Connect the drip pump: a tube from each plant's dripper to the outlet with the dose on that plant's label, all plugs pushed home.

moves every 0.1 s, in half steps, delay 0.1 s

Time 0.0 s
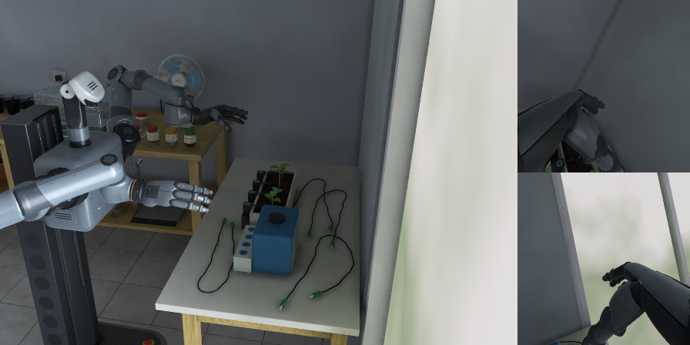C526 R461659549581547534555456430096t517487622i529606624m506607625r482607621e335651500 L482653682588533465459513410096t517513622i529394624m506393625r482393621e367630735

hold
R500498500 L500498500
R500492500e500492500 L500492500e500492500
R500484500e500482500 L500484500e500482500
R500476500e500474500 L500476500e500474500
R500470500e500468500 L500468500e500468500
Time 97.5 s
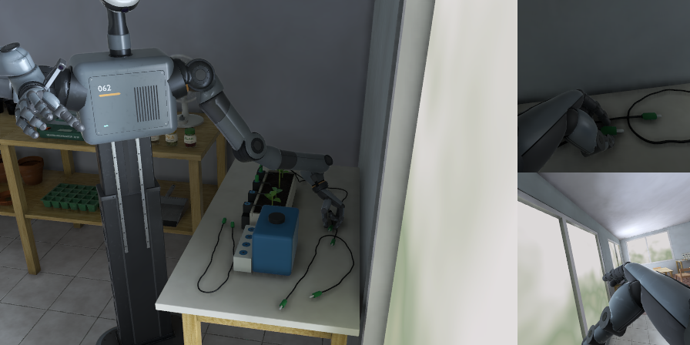C526 R400588498576547454476456414096t517487622i529606623m506607625r482607621e286580571 L570745656482581445402483507008t517471624i525438625m506456575r487459567e494661639

Lt500496499i500502500
L500502500500500502500t500494500i500505500
L502502500i500506500
Lt500496500i500506500
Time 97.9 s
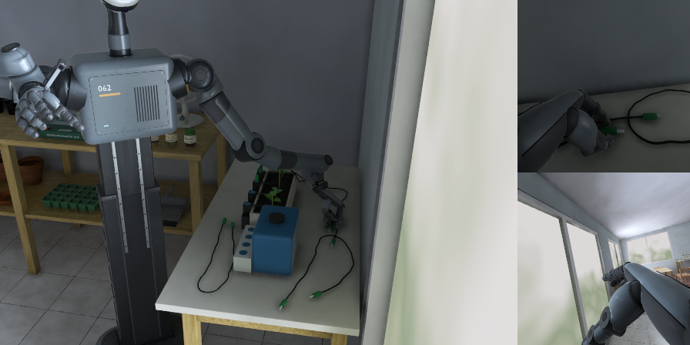C526 R400588498576547454476456414096t517487622i529606623m506607625r482607621e286580571 L570745656482581445402483507006t517469624i525438625m506456575r487459567e495660639

Lt500497499i500504499m500500499
Lt500492497i499508496m500500498r500500498
Lt501487495i499512494m500500497r500500497
Lt501488496i499511495m500500497
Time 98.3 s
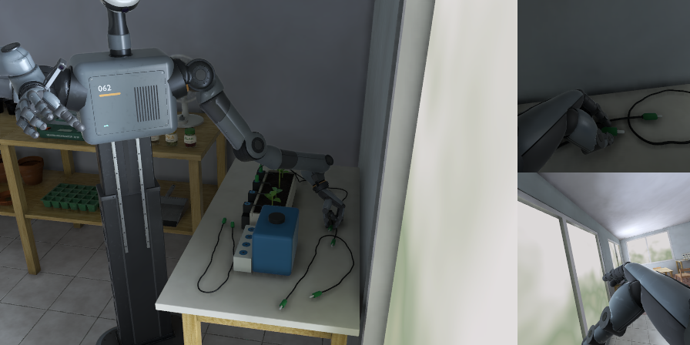C526 R400588498576547454476456414096t517487622i529606623m506607625r482607621e286580571 L570745656481581445402482507002t517467624i524442625m506456574r487459567e495660639

Lt502487496i499511496m500500497r500500497
Lm500500497r500500497
L500494500m500500497r500500497
L500486500t502488497i499510496m500500497r500500497
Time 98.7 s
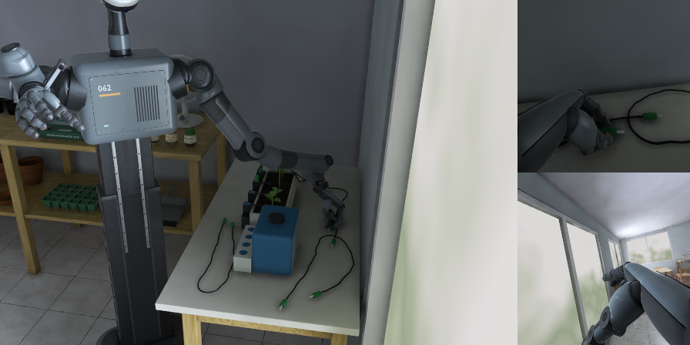C526 R400588498576547454476456414096t517487622i529606623m506607625r482607621e286580571 L570745656481581445402482507001t516467623i524443624m506456571r487459563e495660639

L500472500t502493498i499507498m500500497r500500497
L500462500t502496499i499504499m500500497
L500460500r500499498
L498466500r500499500
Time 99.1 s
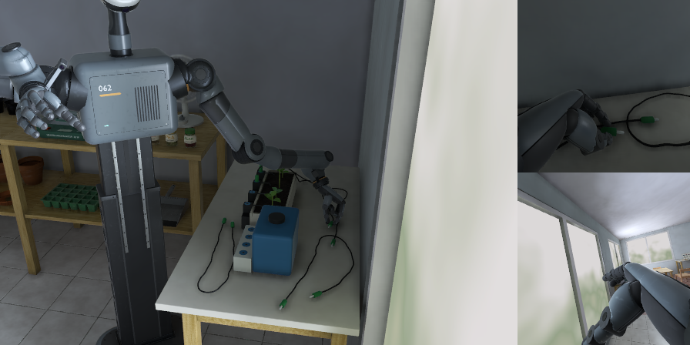C526 R400588498576547454476456414096t517487622i529606623m506607625r482607621e286580571 L570741656481581445402482507001t516466623i524442625m506456567r487459560e494661636

L500480498
hold
Lm500500501r500500501
L500500502
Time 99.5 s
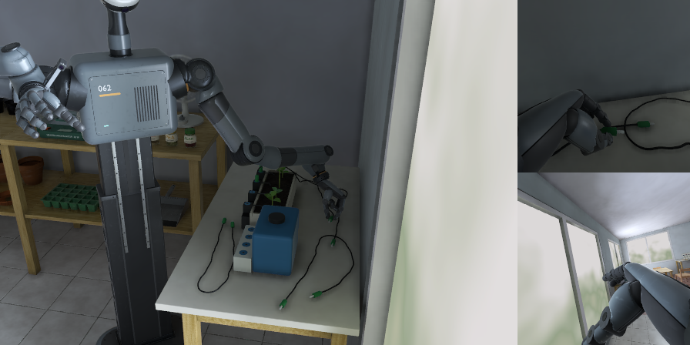C526 R400588498576547454476456414096t517487622i529606623m506607625r482607621e286580571 L570735656481581445402482507002t516467623i524442625m506456566r487458559e493661633

hold
hold
Lt502493499i499507498
Lt502492498i499508497m500500499r500500499e485512509
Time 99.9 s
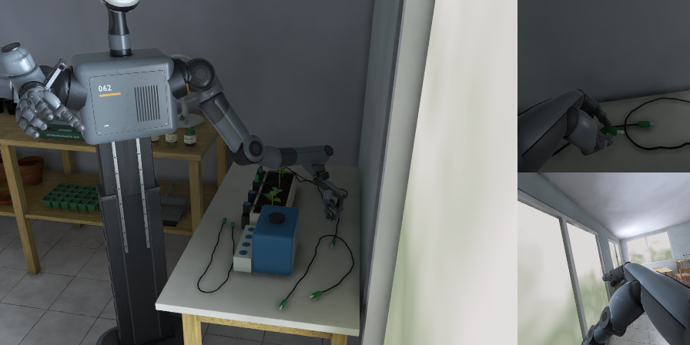C526 R400588498576547454476456414096t517487622i529606623m506607625r482607621e286580571 L570735656481581445402482507002t516467623i524442625m506456567r487458560e493661633

L502498500t502491498i499509497m500499498r500499498e468522524
Lt502490497i499510496e457526535
L500498500500500500500i499509497m500499498r500499498e457522541
L498500498t503489497i499510496e459520543
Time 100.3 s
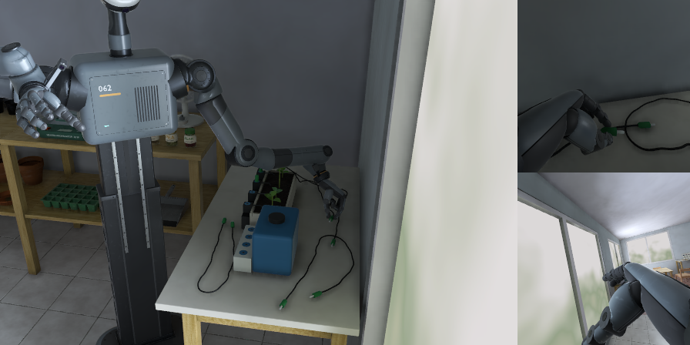C526 R400588498576547454476456414096t517487622i529606623m506607625r482607621e286580571 L570735656481581445402482507001t516467624i524443625m506455565r487457558e488665637

Lt503490498i499509497e462516547
Lt503488497i499511496m500500499r500500499e464512552
L502496498502500500500t503489497i499510496e473506542
L506484496510502505500t503491497e489502517
